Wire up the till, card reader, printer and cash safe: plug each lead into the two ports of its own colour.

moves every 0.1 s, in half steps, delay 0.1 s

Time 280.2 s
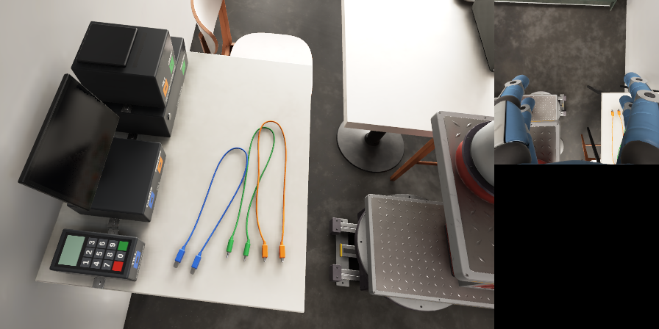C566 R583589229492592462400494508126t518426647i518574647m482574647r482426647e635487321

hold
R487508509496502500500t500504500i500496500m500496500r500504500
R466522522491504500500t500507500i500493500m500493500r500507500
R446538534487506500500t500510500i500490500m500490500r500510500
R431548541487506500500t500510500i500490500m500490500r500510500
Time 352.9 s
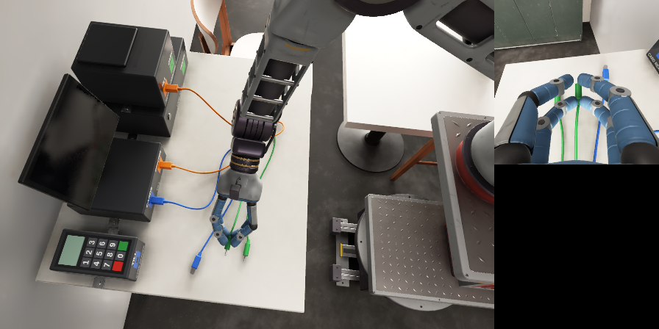C566 R500674288483559421402501521006t518488646i518510647m482511646r482494646e537548333

Ri500504499
hold
hold
hold
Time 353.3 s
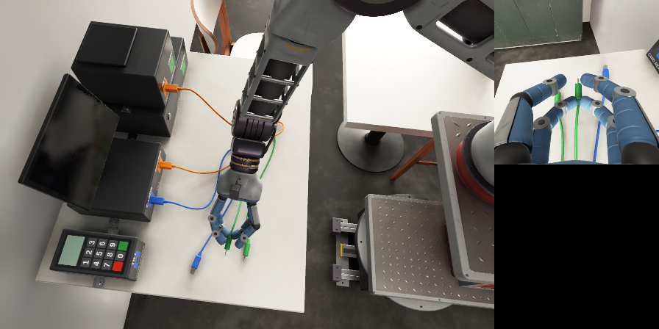C566 R500674288483559421402501521019t518479647i518514646m482511646r482494646e537548333

R497480513500512500500i500509500
R496458529500526500500
R495446552500534500500
R490448570500536500500
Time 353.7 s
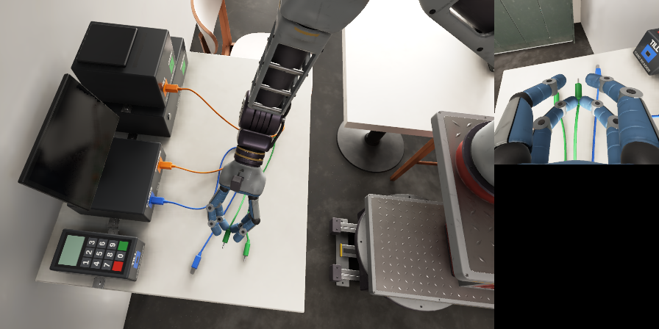C566 R499669292474559423405501533026t518479647i518521646m482511646r482494646e539543334

R489448584498538501500
R489452586498538501500
R489456589500538500500
R488460587501538502500
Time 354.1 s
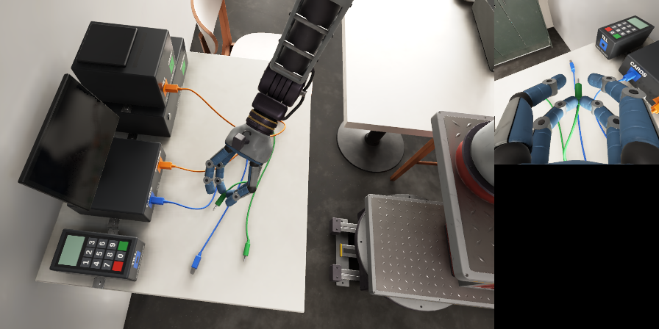C566 R496658309454558433418501557028t518479647i518523646m482511646r482494646e548533343

R488466587501538502500
R489472584500538500500
R489474581500540500500
R489476581500540500500
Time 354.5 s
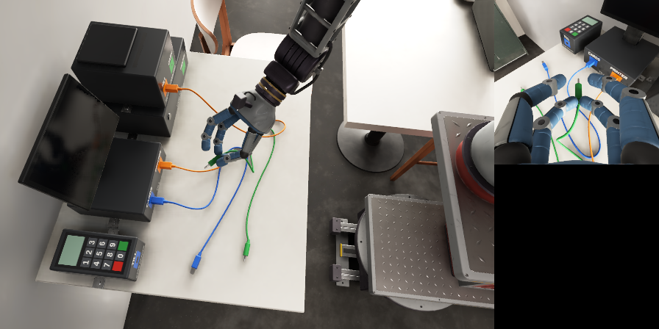C566 R493651328437558448437500578028t518479647i518523646m482511646r482494646e556526349

R489480581501538502500
R488484582501538502500
R489488584500538500500
R488492587500538500500
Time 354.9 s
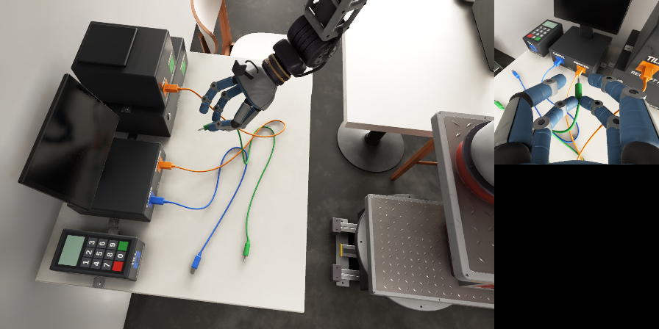C566 R490647346424557468461500592028t518479647i518523646m482511646r482494646e562522353

R488496591501540502500
R487498594501540502500
R483502596500538500500
R478508594500536500500
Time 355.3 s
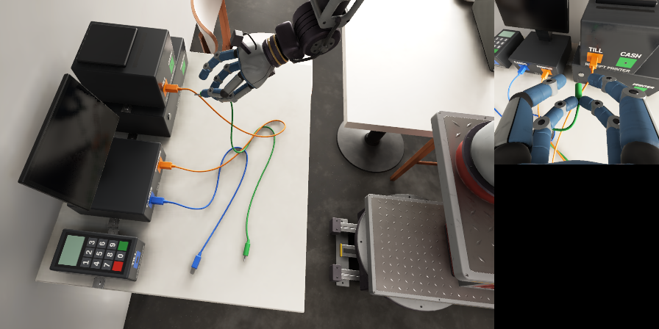C566 R487646367418557490488500599028t518479647i518523646m482511646r482494646e564522357

R476512581500532500500
R472512565501526502500
R471514544503516501500
R471516526
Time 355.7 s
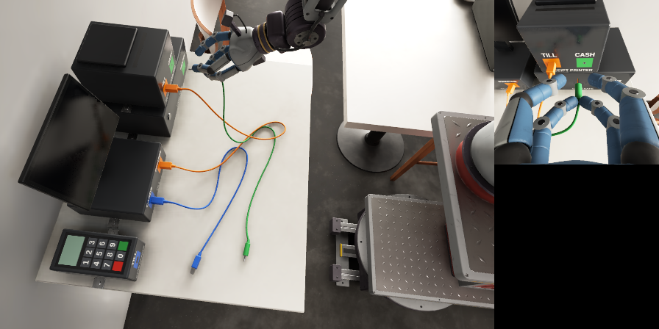C566 R482649383418556507509501600028t518479647i518523646m482511646r482494646e563525360

R481510512
hold
R500498500
hold
R498500501
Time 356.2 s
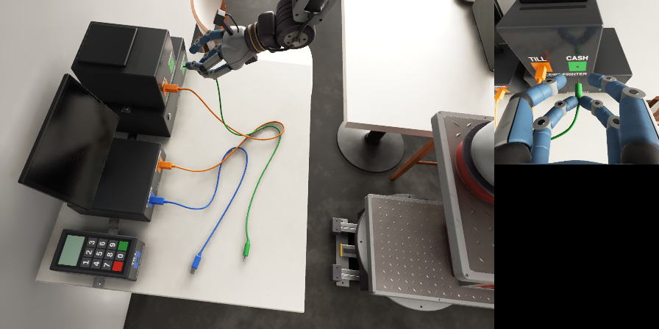C566 R478650386418556509511500599028t518479647i518523646m482511646r482494646e560528361

R487500502500500504500
R476500501499498507500
R476500501501498506500
R480500501
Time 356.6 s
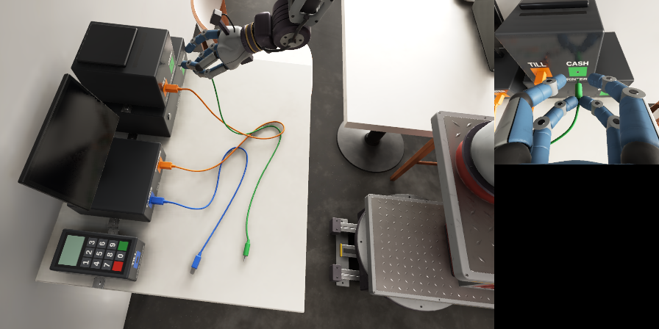C566 R475650386416554508510500600028t518479647i518523646m482511646r482494646e559530362

R487500500
R491500500
R494500501
R494500501
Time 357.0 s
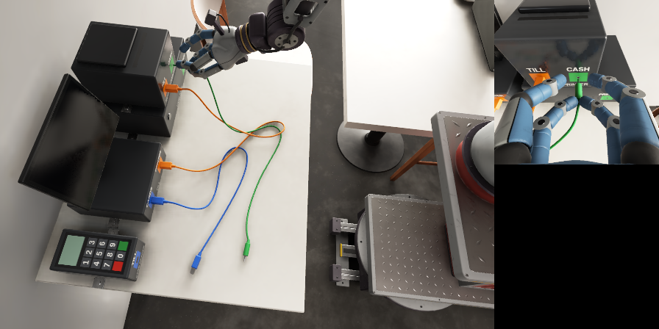C566 R472650386416553508510500600028t518479647i518523646m482511646r482494646e558531361

R494500501
R492500502
R489500501
R487498502499500503500
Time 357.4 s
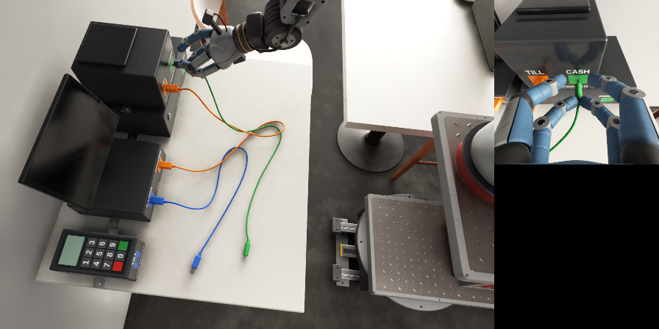C566 R471650386416553508510500600028t518479647i518523646m482511646r482494646e558532361

R489498501
hold
hold
hold
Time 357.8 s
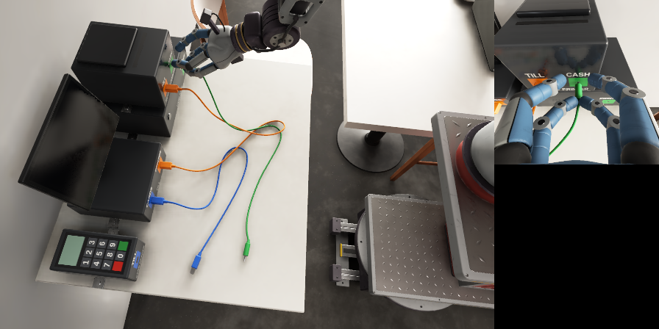C566 R470650386415553508510500600028t518479647i518523646m482511646r482494646e557532361

R491498500
R486498503501500502500
R481496503
R479496502500500504500
R475494504
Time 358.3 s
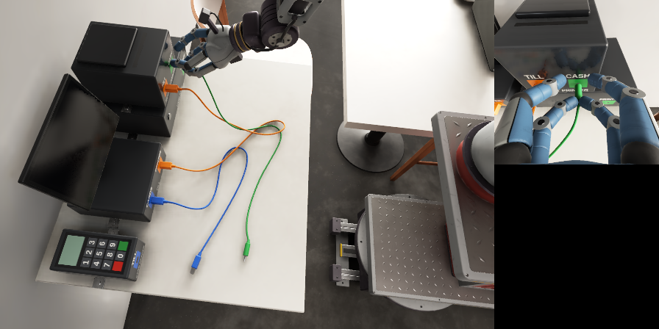C566 R469650386416553508510500600028t518479647i518523646m482511646r482494646e557532361

R475496504500500504500
R473494505501500506500
R470496504i500500501
R470496504503500505500t502500499i500500502
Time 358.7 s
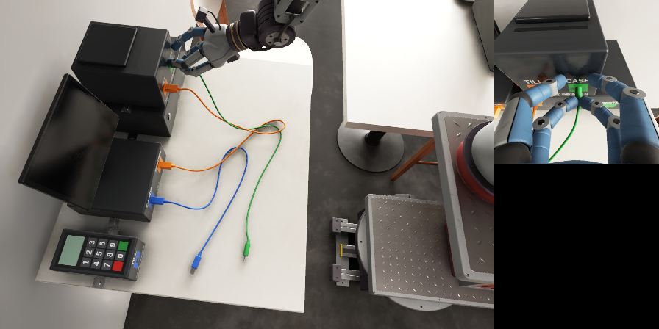C566 R468649387415552508510501599028t518479647i518523646m482510645r482495646e556533361

R473496505i500500503
R483498502501498502500
R494502501501498497500t500500501i500501501
R502506499t499501502i500502501
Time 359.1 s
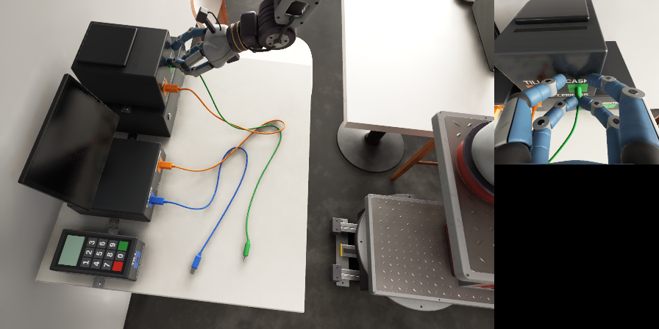C566 R468649387414551509511501599027t519479646i518522646m482510645r482494646e556533361

R505508497501498497500i500503501
Ri500503501
R504504498t500500499i500501500
Ri500499499m500491496
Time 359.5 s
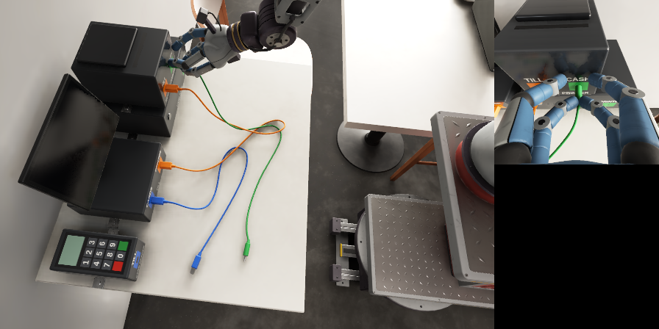C566 R468650386415552508510500600029t518479648i518524647m482510646r482495646e557532361

hold
Ri500499500m500493497r500505498
R500504500i500501500m500498499r500502499
Ri500502501m500501500r500499500
Rt500499500
R503500501i500502500m500502500
R504492500i500501500m500501500r500499500
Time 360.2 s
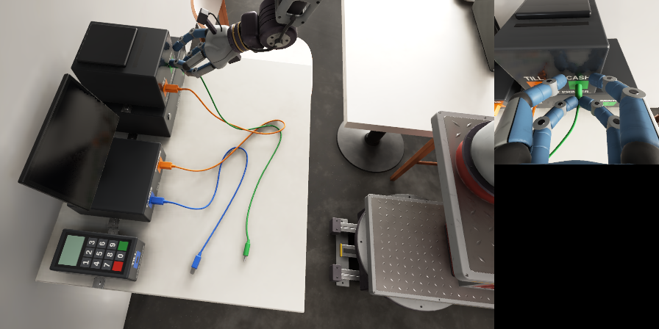C566 R469650386415553508510500600030t518479647i518525647m482511646r482494646e557532361

R506484499t500501500i500499500
R511472499t500503500i500497500m500502500r500497500
R517462498i500496499m500506500r500494500
R523458497i500496500m500506501r500490501
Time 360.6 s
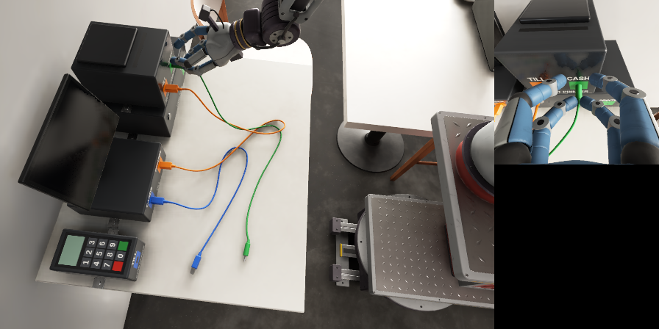C566 R470647386415553508510500600029t518480647i518525647m482512646r482493646e559530360

R528462497i500496500r500490501
R520476499i500496500
hold
hold
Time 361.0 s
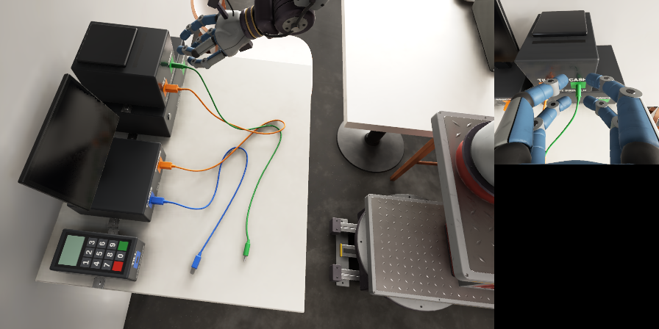C566 R475639386415553508510500600022t518481647i518520647m482517647r482483647e564523358

hold
R503504487500488500500
R511508472499474498500
R519514453499466498500
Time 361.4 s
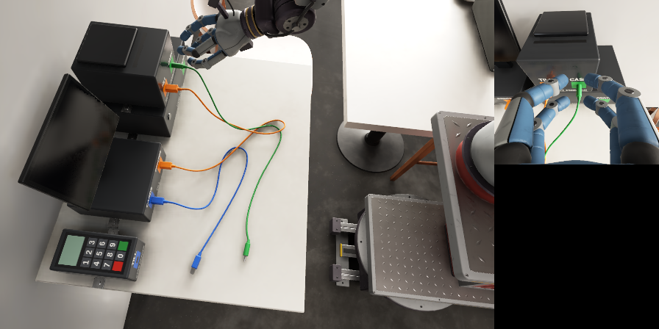C566 R475640385415553506507500600021t518481647i518518647m482518647r482482647e564523359

R525518434501462497500
R528524421501460497500
R529524416499460498500
R530526413499460498500
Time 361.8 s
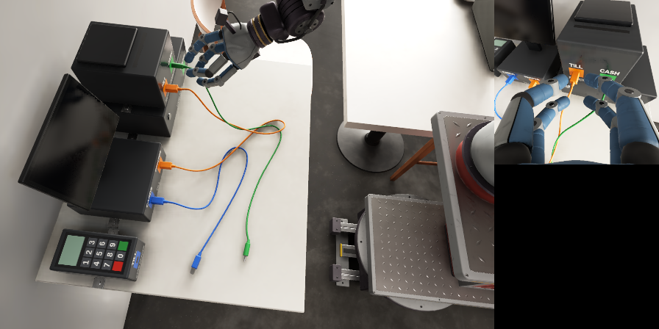C566 R480643371418554484480500598021t518481647i518518647m482518647r482482647e564524360

R531524415499460498500
R530524418501460497500
R528522421501460497500
R528522421501460497500
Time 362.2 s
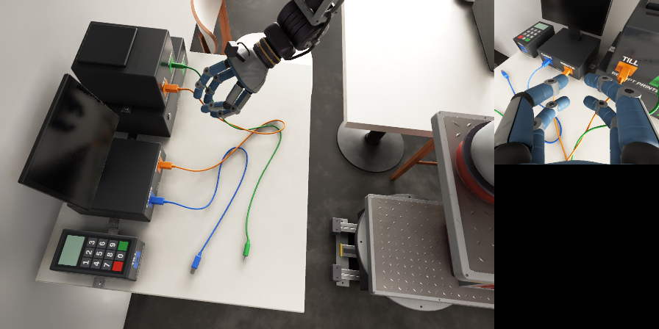C566 R487649353426555461453500588021t518481647i518518647m482518647r482482647e562526360

R528522421499460498500
R527524419501460497500
R527524419501460497500
R528524417502460499500
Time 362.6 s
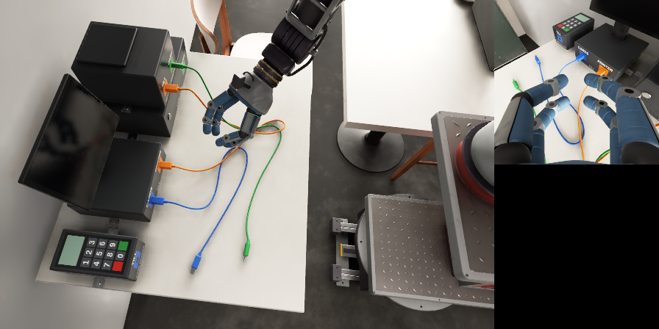C566 R493654335441557443430500571021t518481647i518518647m482518647r482482647e557529357

R531524415502462499500
R531526410501462497500
R532528408501462497500
R531534406502462499500
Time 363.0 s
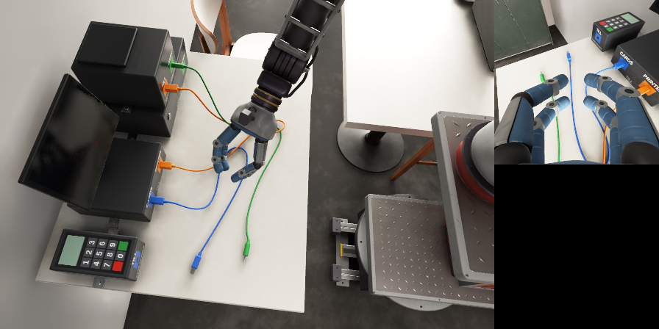C566 R500659317460558429413500549021t518481647i518518647m482518647r482482647e551532350

R528538410500464500500
R522546424500472500500
R517548440500480500500
R511546459
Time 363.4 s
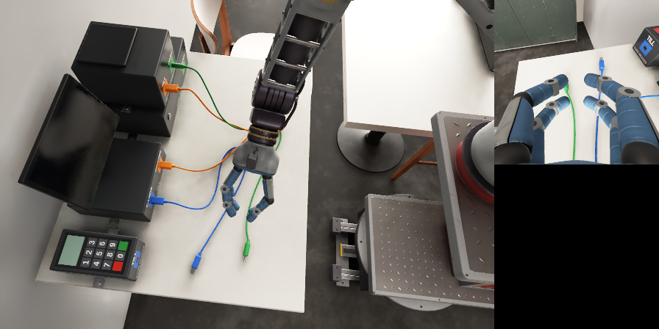C566 R507667298479559422403500526021t518481647i518518647m482518647r482482647e543539341

R504540476
R502524490500500500500
hold
R500500500
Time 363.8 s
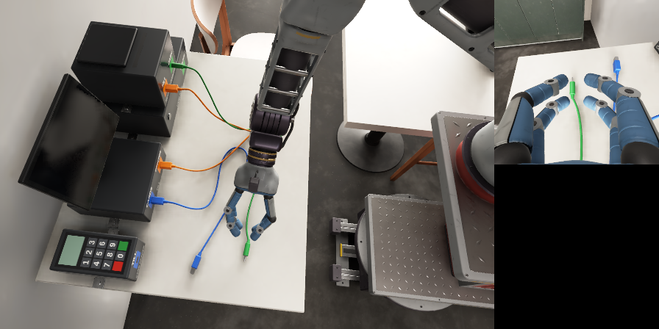C566 R508675292483559421402500522021t518481647i518518647m482518647r482482647e538546337

hold
R501502497
R504510485
R505522470502498499500
R505530470
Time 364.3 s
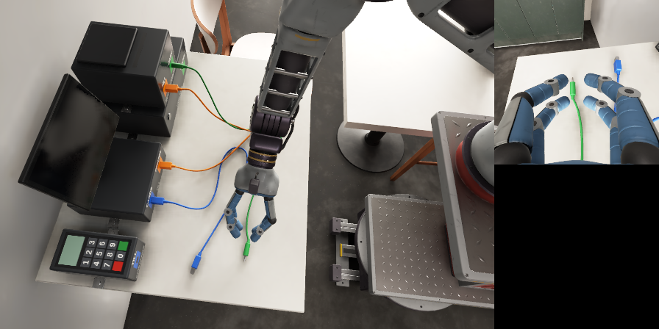C566 R508676290483559421402500522021t518481647i518518647m482518647r482482647e538547336

R503532479
R502528490
R500522496
R500512500
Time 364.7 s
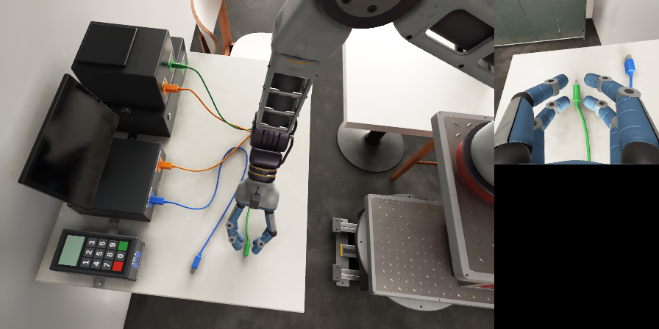C566 R509682286484560422402500521021t518481647i518518647m482518647r482482647e535552333

hold
Rm500501500
hold
Rt500502500i500498500m500499500r500502500
R500504500t500505500i500495500m500496500r500505500
R500506500i500495500
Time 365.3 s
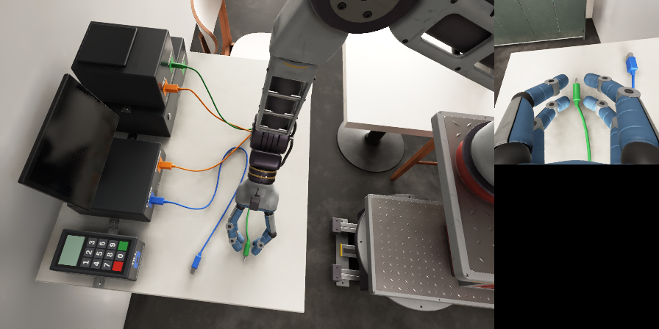C566 R509683285483560422402500521019t518482647i518518647m482518646r482482647e534553333

Rt500505500i500495500m500495500r500506500
Rt500505500i500495500m500495500r500506500
Rt500505500i500495500m500495500r500507499
Rt500505500i500495500m500495500r500507499
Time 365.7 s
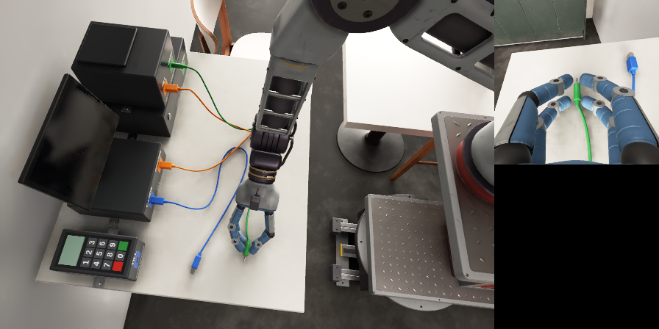C566 R509683286484560421402501521006t518489647i518511647m482513647r482484648e534553333

Rt500505500i500494500m500495500r500508499
Rt500505500i500495500m500495500
Rm500495500r500507499
Rm500497500r500507499
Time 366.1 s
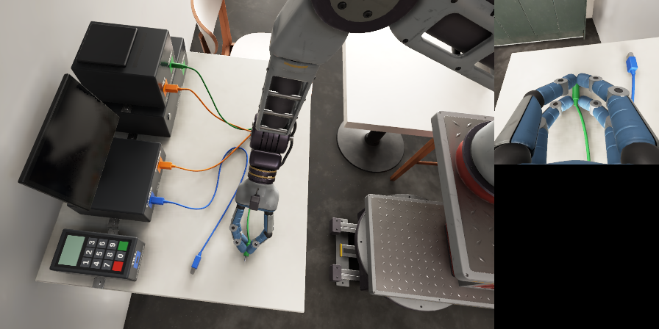C566 R509683286484560421402501521000t518494647i518507648m482509647r482487648e534553333

Rt500502499m500498499r500503499
Rt500505498i500492496m500494497r500507497
R499500498
R500494500
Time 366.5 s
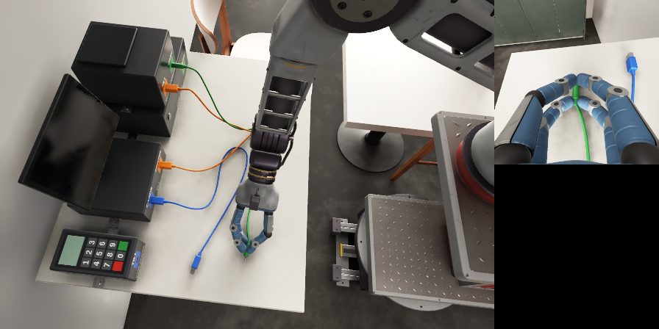C566 R509683286484560422402501521000t518494647i518507647m482508646r482488647e534553333

R500480500t500507497i500489495m500491496r500510496
R500470500
R500462500r500510496
R500462500t500508496i500487494m500490495r500511495
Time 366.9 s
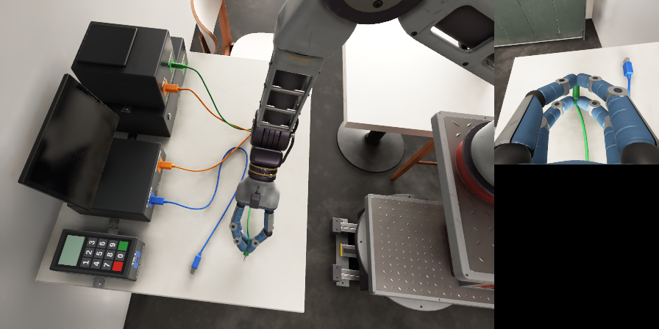C566 R509679285483560422402500521000t518495647i518506647m482507646r482490647e536550332

R500474500t500509496i500486494m500488495r500513495
Rt500510495i500485493m500487494r500514494
Rt500510495i500484492m500486494r500515493
Rt500511495i500482492m500485493r500516493
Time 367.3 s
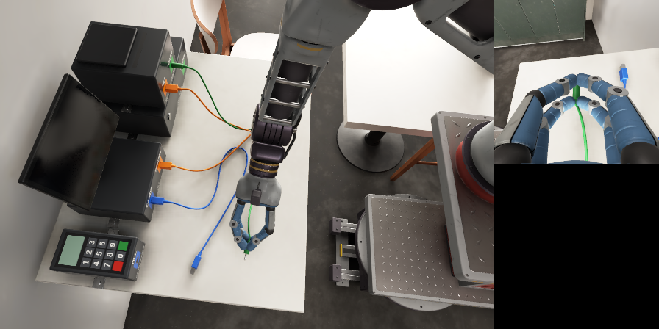C566 R509675285484560422402500521000t518495647i518506647m482507646r482490647e538545332

Rt500497498i500502499m500484492r500517492
Rt500495498i500504499
Rt500494499i500504500
Rt500491501i500504500r500514494
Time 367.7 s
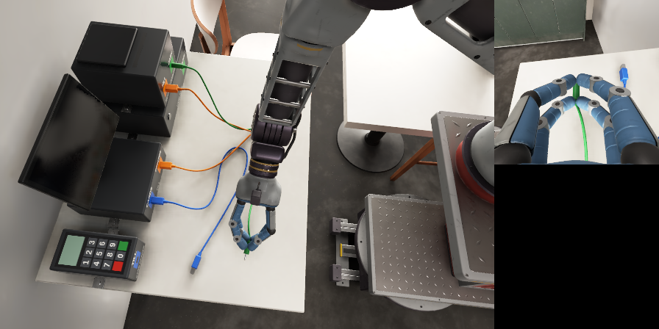C566 R509675285484560422402500521000t518492645i518508646m482507646r482490647e538545332

Rt500489502i500504500m500485493
Rt500491501i500504499
Ri500504500
hold
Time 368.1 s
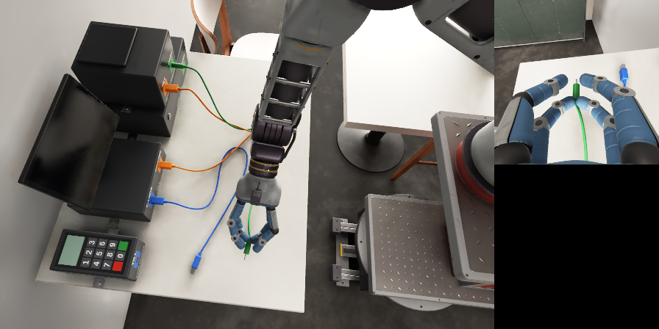C566 R509675285484560422402500521016t518480647i518512646m482506646r482490647e538545332

hold
hold
R506470513i500509500
R513440527
R521420546500504500500
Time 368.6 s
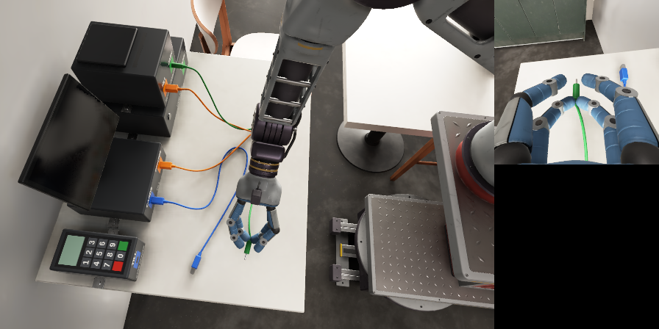C566 R510673286484560422402500521021t518479647i518516646m482506646r482490647e539543333

R525418555500510500500
R530414563498518501500
R529416566498522501500
R527420571498524501500
